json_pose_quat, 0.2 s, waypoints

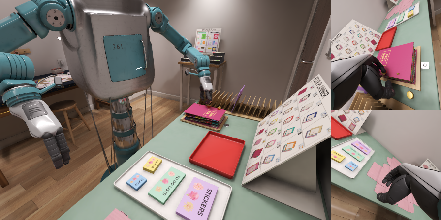R 396 -404 163, 0 0 -100, 100 0 0, 33, tips 15 23 124, 21 71 125, 4 71 125. L 374 294 67, 0 0 -100, -84 54 0, 16, tips 17 -25 107, 18 -68 108, 6 -43 74. Base. Camera 794 -447 427, -63 64 -44, 72 69 -2
{"right": {"position": [0.396, -0.404, 0.163], "rotation": [0.000, 0.707, 0.707, 0.000], "gripper": 0.033, "thumb": [0.015, 0.023, 0.124], "index": [0.021, 0.071, 0.125], "middle": [0.004, 0.071, 0.125]}, "left": {"position": [0.374, 0.294, 0.067], "rotation": [0.001, -0.479, 0.878, 0.002], "gripper": 0.016, "thumb": [0.017, -0.025, 0.107], "index": [0.018, -0.068, 0.108], "middle": [0.006, -0.043, 0.074]}, "base": [0.000, 0.000, 0.000]}

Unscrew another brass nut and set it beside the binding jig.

{"right": {"thumb": [0.015, 0.022, 0.124], "middle": [0.004, 0.072, 0.126]}, "left": {"position": [0.385, 0.291, 0.067], "rotation": [-0.002, -0.405, 0.914, -0.001], "index": [0.018, -0.069, 0.108]}}
